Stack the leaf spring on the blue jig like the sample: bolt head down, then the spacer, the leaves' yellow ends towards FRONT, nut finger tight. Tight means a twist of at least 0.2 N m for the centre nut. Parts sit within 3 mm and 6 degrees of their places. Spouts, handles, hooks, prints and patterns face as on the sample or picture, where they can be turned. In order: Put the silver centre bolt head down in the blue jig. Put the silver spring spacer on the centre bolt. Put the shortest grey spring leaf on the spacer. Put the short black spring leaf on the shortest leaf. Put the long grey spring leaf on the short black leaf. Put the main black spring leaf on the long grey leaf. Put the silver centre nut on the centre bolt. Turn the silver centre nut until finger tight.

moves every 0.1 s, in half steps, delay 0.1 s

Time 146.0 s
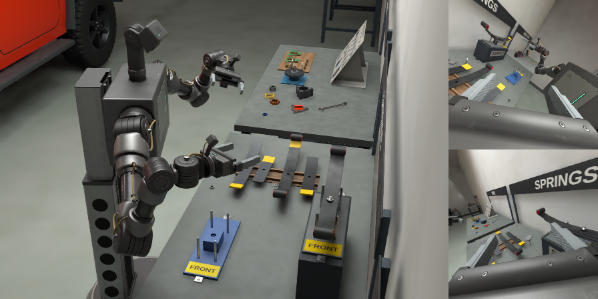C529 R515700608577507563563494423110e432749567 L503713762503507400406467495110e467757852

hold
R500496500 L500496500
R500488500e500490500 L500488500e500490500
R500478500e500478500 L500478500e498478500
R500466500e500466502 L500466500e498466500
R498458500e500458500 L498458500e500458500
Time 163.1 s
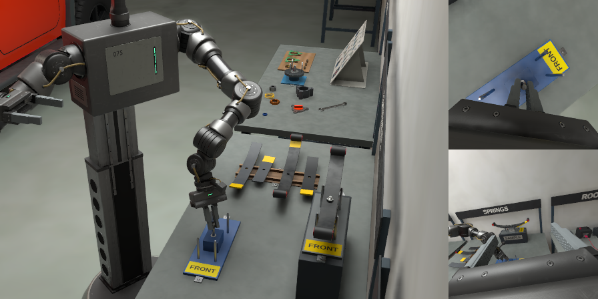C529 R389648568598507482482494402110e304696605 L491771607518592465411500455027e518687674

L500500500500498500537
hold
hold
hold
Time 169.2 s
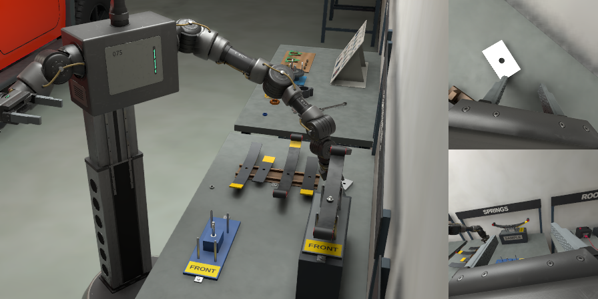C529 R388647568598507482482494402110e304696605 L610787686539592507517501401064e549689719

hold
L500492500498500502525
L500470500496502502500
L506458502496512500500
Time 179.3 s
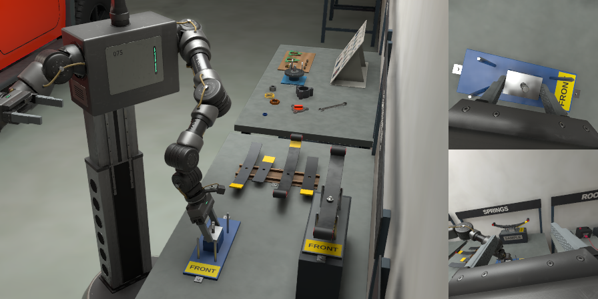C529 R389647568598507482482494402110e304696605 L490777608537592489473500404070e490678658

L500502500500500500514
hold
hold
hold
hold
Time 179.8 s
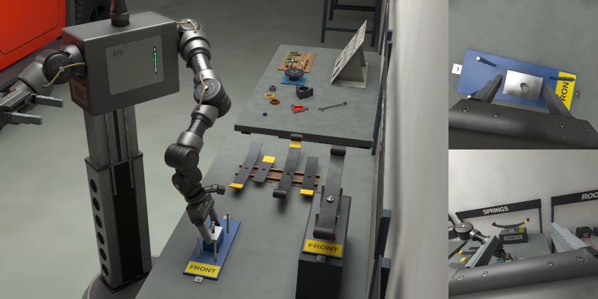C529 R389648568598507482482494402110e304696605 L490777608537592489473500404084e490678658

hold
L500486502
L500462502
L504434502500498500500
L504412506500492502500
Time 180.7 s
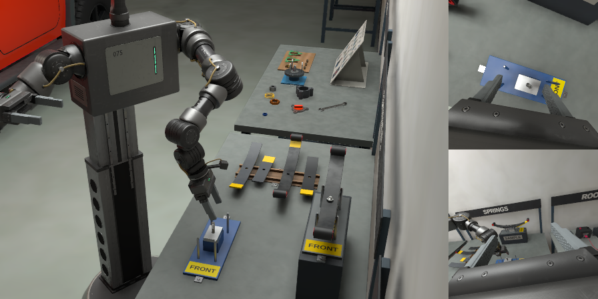C529 R389648568598507482482494402110e304697605 L495756618538593495489499401084e502659659

L550504614502458504500e561458528
L551512616502456504500e570484537
Re500500500 L549512616500456504500e570490541
L546514614500458502500e566488541
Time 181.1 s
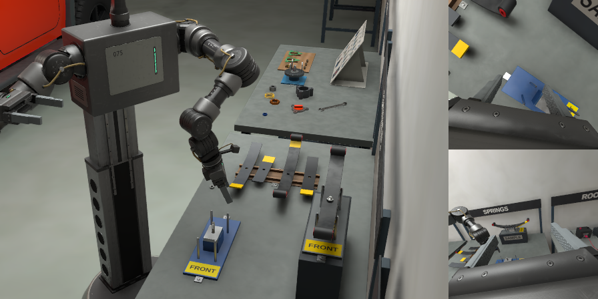C529 R389647568598507482482494402110e304696605 L505757640535593506518499402084e516653666

Re500500500 L546514614502458502500e566494547
L546512614502458502500e572504555
L546512614500458502500e577510565
L548512612500460502500e575510571
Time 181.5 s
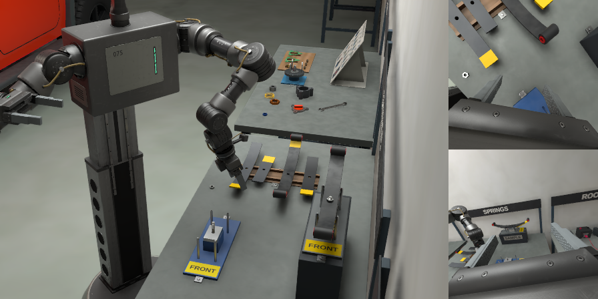C529 R389648568598507482482494402110e304696605 L514759663531594515545499411084e530653676

L546514612500460504500e573506577
L544512610500460504500e569506583
L544510610498458502500e570512597
L544510610498458502500e568516609
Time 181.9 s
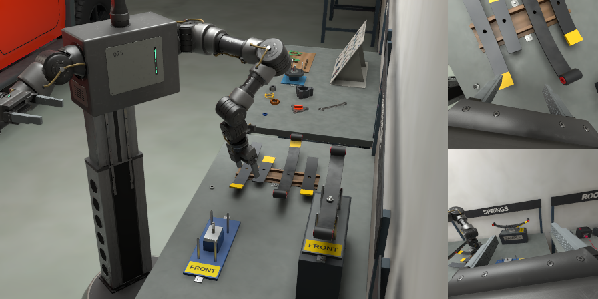C529 R389648568598507482482494402110e304696605 L524762685524595522569500428084e545655694

L544512608498460502500e560514614
L544512612500460502500
L546512610500460502500
L544516606498460502500e537514637
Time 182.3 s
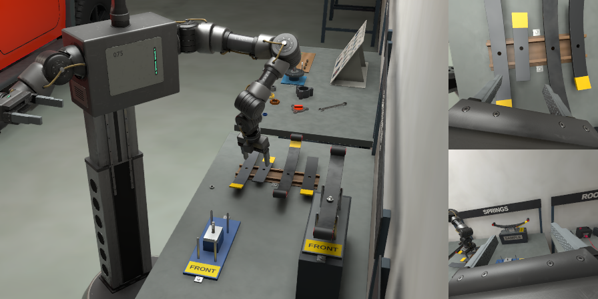C529 R389647568598507482482494402110e304697605 L533764707515595527586500450084e556657718

L540526599498466500500e525532633
L533540581498474500500e512538608
L522550551500486500500e503546568
L511550522500492500500e497544530
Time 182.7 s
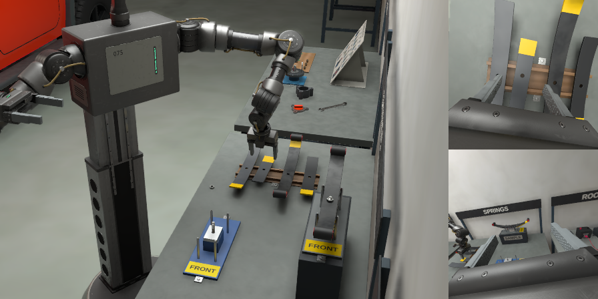C529 R389647568598507482482494402110e304696605 L540771724509595528594501467084e560664740

L502538504
hold
hold
hold
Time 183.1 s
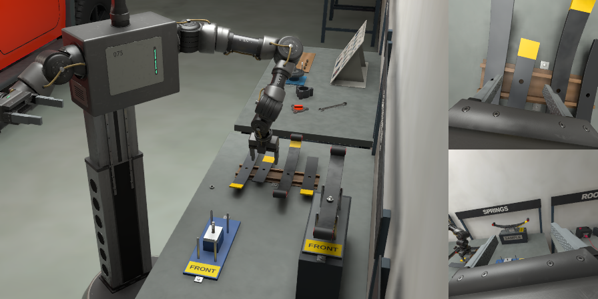C529 R389648568598507482482494402110e304696605 L540776724509595529595500468084e559668740

hold
L500506500500500500475
L500512500
L498520500
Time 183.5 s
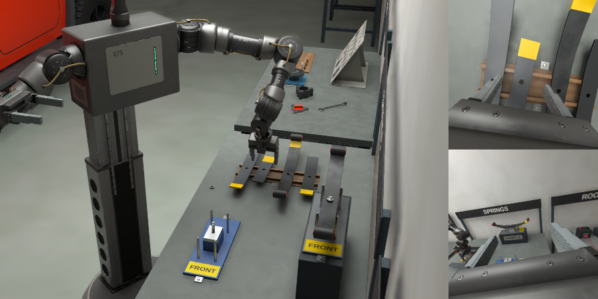C529 R389647568598507482482494402110e304696605 L540777724509595528595500468070e559669740

L498524500e496524502
L498530500e494532506
L498532502e494530504
L498530502e494524498
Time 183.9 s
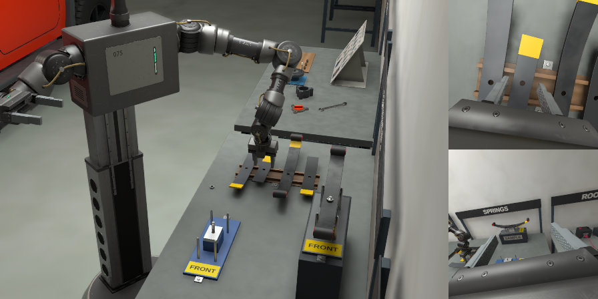C529 R389647568598507482482494402110e304696605 L540783724509595529595500468059e558674740

L498526500
L498516498
hold
hold
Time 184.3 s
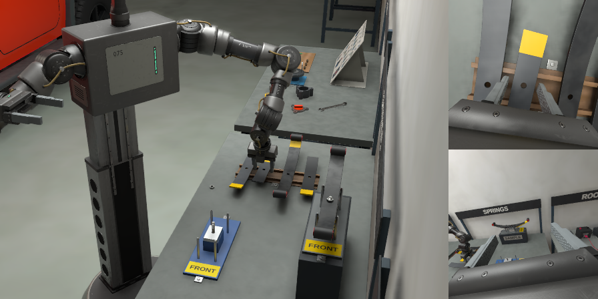C529 R389648568598507482482494402110e304696605 L539786724509595529595500468059e557677740

hold
L500500500500500500460
L500500500500500500460
L500500500500500500460
L500498502500500500460
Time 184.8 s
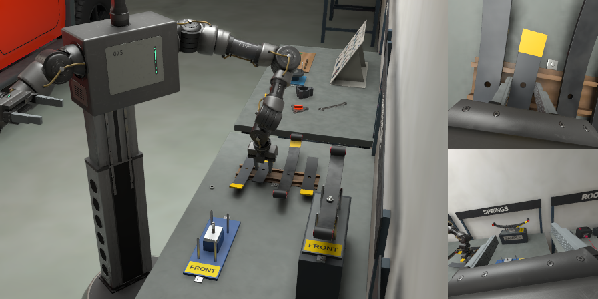C529 R389647568598507482482494402110e304696605 L539786724509595528595500468045e557677740

L500498502500500500490
L500498500500500500490
L500486500500500500490
L500462500
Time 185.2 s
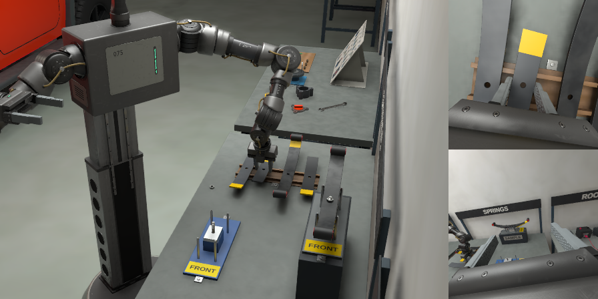C529 R389647568598507482482494402110e304696605 L539786724509595528595500468045e557677740

L500432498500506500500
L498404494500516500500
L493398480500534500500
L486408457500552500500e506436454
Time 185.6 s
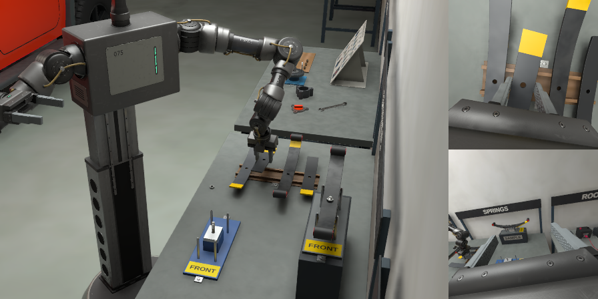C529 R389647568598507482482494402110e304696605 L539769723512596527591500458045e559667743

L477432435502564500500e499446412
L473454417502568498500e489452384
L466474409500570498500e479462377
L466484405500570500500e469474385
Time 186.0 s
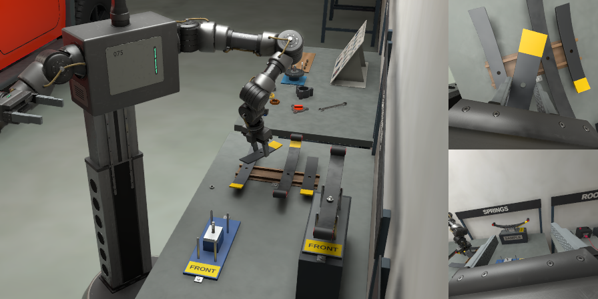C529 R389648568598507482482494402110e304696605 L534760708524595518562500422045e557658722

L464488407500570500500
L464490407500568500500
L462492409500568500500
L462492405500568500500
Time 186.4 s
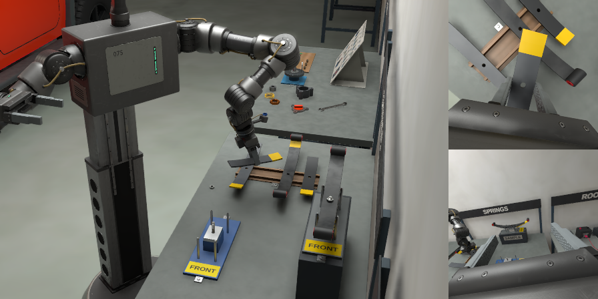C529 R389647568598507482482494402110e304696605 L527758689530595506518500402045e551657704

L462490405500568500500
L460490405498570500500e474492453
L460490407498570500500e476488459
L460490409500568500500
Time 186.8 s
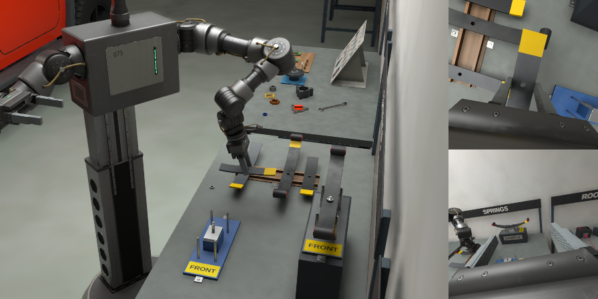C529 R389648568598507482482494402110e304697605 L519757670529595491469500405045e545656694

L460488407500568500500
L460490407500570500500e489510484
L460490407498570500500e494508488
L458490408498570500500
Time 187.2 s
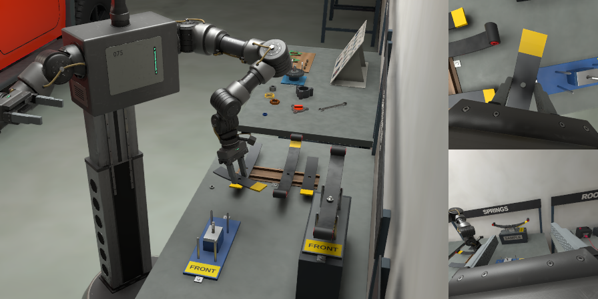C529 R389648568598507482482494402110e304697605 L511755652521595479428500430045e542657690

L458490410498568500500
L457490412500570500500
L456488410500570500500
L456488410500570500500
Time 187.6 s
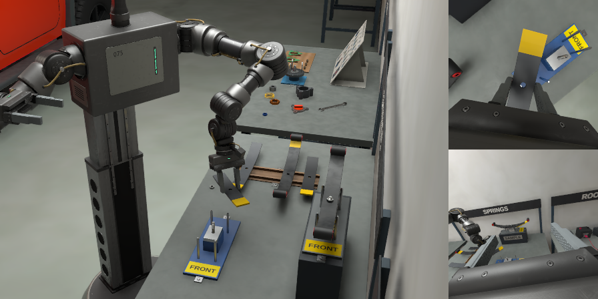C529 R389647568598507482482494402110e304696605 L502754634509595472404500472045e538657685

Re500498500 L456490408498568502500e469492463
Re500498500 L454492406498568502500e460492456
Re500498500 L459504412498556500500e452502452
L463520421498538500500
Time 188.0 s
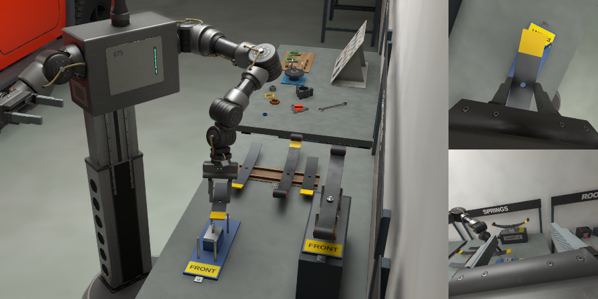C529 R389647568598507482482494402110e304696605 L493753615495595471401500517045e530656677

L476536447498522500500
L489542476
L500534496
L502516504
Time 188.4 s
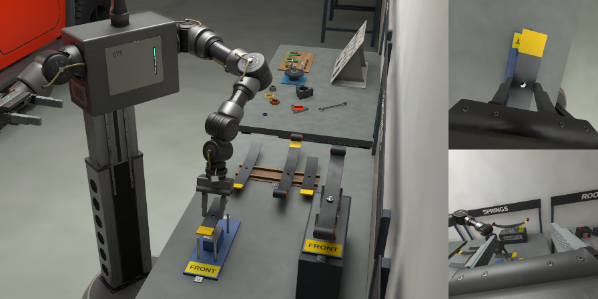C529 R389648567598507482482494402110e304696605 L489762607492595471404500527045e524662672

hold
hold
hold
L500504502
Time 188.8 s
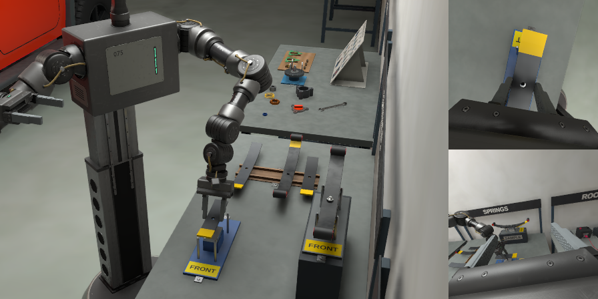C529 R389648568598507482482494402110e304696605 L490762607492595470404500527045e524663672

L502510502
L502512502
L500506500
L500506500
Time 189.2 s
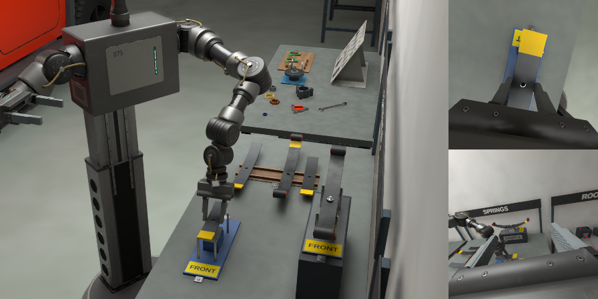C529 R389648568598507482482494402110e304696605 L490764607492595471404500527045e524665672

L500504500
L500502502
hold
hold
hold
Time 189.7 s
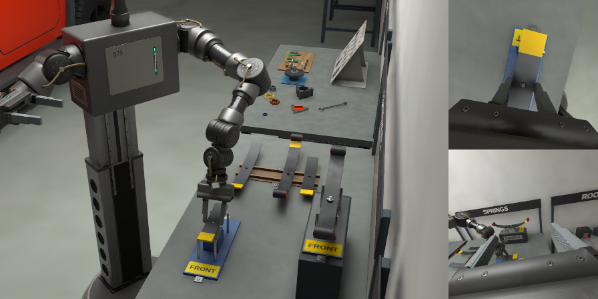C529 R389648568598507482482494402110e304696605 L490766607492595471404500527045e523665672

L498510502
L498524500
L498534502
L500534500
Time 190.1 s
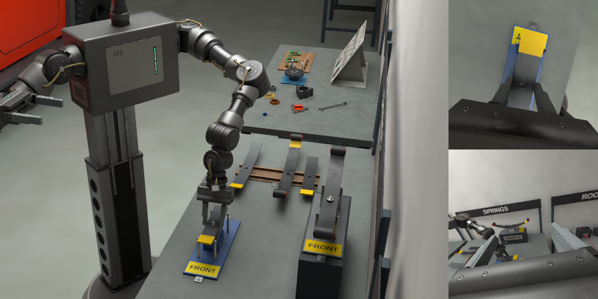C529 R389648568598507482482494402110e304696605 L490770607492595471404500527045e522669672

L500528502
L502520502
L500508502
hold
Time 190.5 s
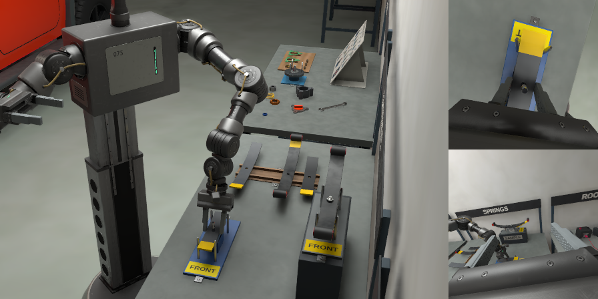C529 R389647568598507482482494402110e304696605 L490774607491595470404500527045e521672672

hold
hold
L500506500502500498518
hold
hold
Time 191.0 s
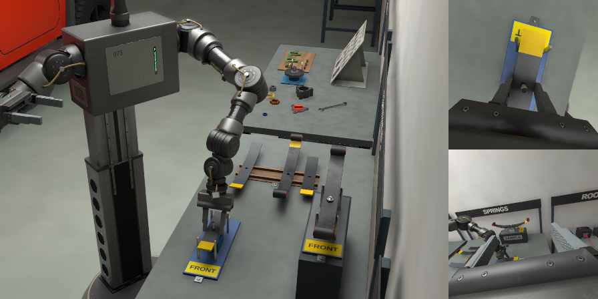C529 R389647568598507482482494402110e304696605 L490774607492595471404500526053e521672671

hold
L502494500
L502474502
L502448502
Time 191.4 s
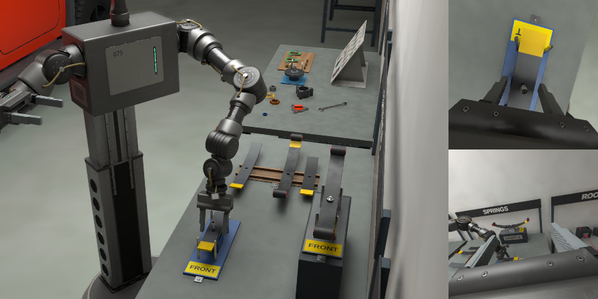C529 R389648568598507482482494402110e304696605 L490775607492595471404500527063e521671671

L504422506
L515412515
L538424541498500502500e554434538
L561452566e568452559
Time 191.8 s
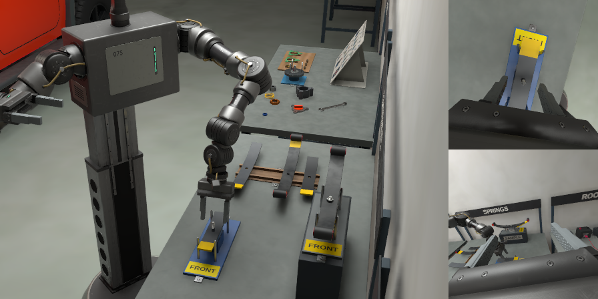C529 R389648568598507482482494402110e304696605 L492759609492595471404500526063e528659675

L577480583
L582500589
L582508589500500500500
L577510587500498500500
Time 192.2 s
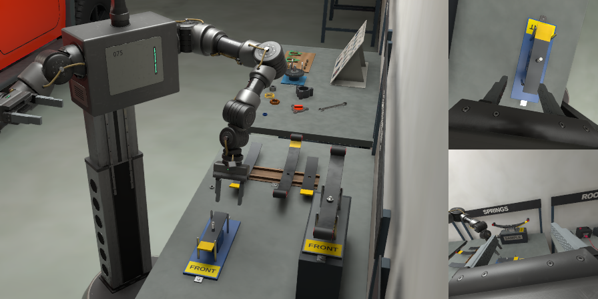C529 R389647568598507482482494402110e304696605 L507756626492595470404500526063e543656692

L577510587
L579510587
L579510585498500500500
L579510587e540512613
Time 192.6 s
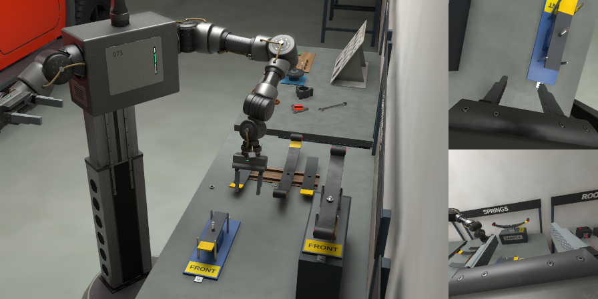C529 R389648568598507482482494402110e304696605 L523758643492595469403500525063e554656712

L580510589
L579510587
L579512587500498500500
L577510585
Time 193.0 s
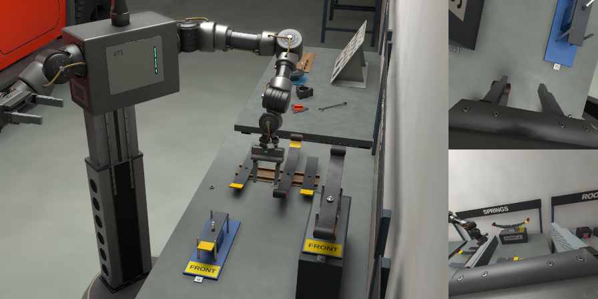C529 R389647568598507482482494402110e304696605 L539760660492595469403500525063e559658733

L579510587e506510602
L579510587498500502500
L580510589
L579508587
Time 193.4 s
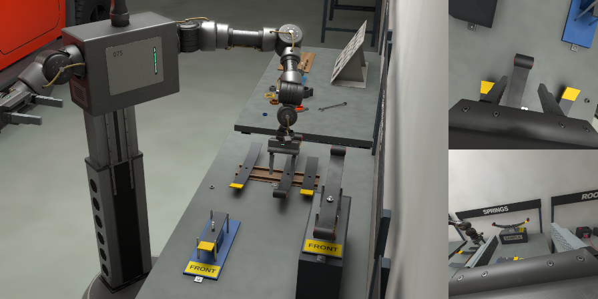C529 R389648568598507482482494402110e304696605 L555762678491594468403500525063e560660752

L579510587500498500500
L577512585
L579514585
L575518581
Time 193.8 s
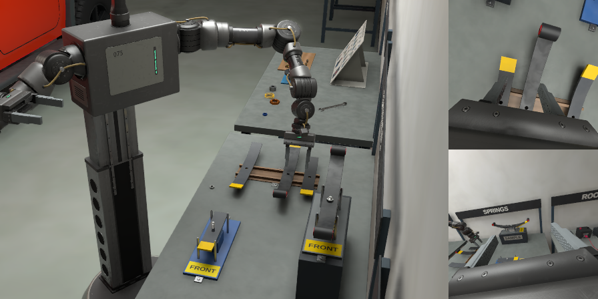C529 R389647568598507482482494402110e304696605 L571764695491594467403499524063e558660765

L567530571498498498500
L548544554
L527550529
L510546510500500500500
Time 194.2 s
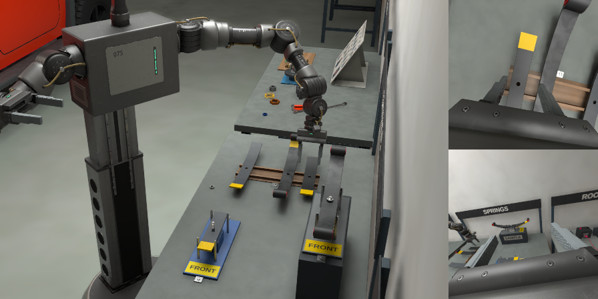C529 R389647568598507482482494402110e304696605 L583771708492594466403500523063e558664767

L500528500
hold
hold
hold
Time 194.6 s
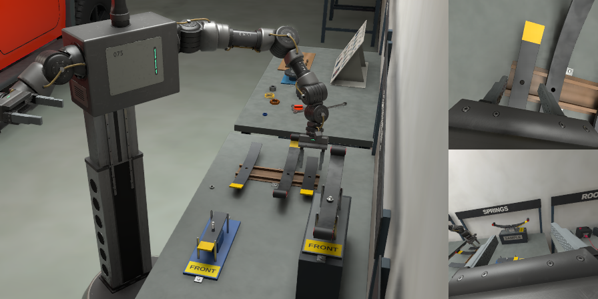C529 R389648568598507482482494402110e304696605 L584776708492594466403500523063e558666766

L500500500
L500512498
L500536498
L500550500
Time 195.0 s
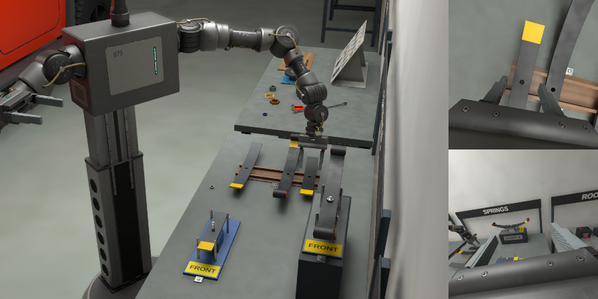C529 R389647568598507482482494402110e304696605 L584777709492594466403500523063e558668764

L502550500
L502534500
L500516500
hold
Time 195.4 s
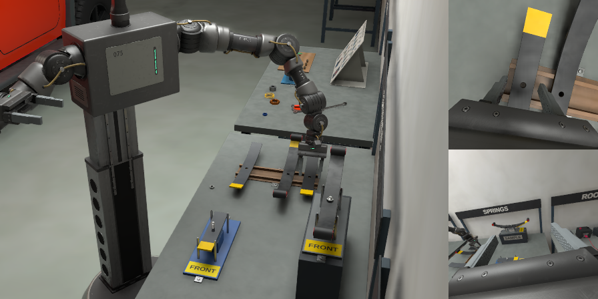C529 R389647568598507482482494402110e304696605 L584786708492594466403500523063e557673761

L498500500
hold
L500500502500500500460
L500500500500500500460
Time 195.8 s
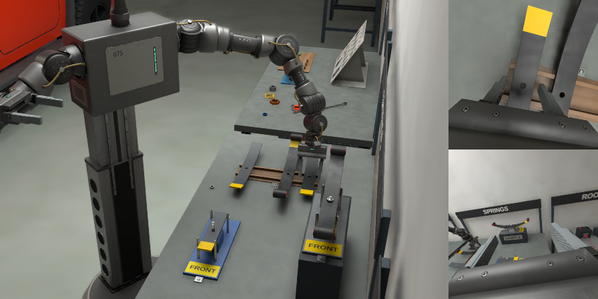C529 R389647568598507482482494402110e304696605 L584786708492594466403500523063e557673761

L500500500500500500460
L500500500500500500460
L500496500500500500490
L500474500500500500490
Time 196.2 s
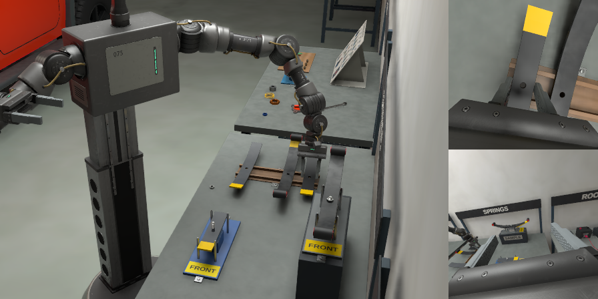C529 R389647568598507482482494402110e304696605 L584786708492594466403500523045e557673761

L500446500500500500490
L500414496
L492392492
L473392471498502500500
